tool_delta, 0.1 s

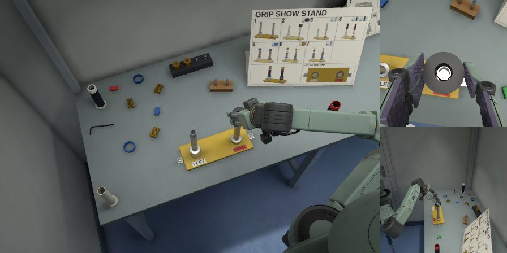R 106 883 518, -26 81 53, 89 0 45, 50. Base. Camera 1893, -5 88 48, 100 6 0

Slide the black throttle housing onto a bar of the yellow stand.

R498501502491498514491 B500500500
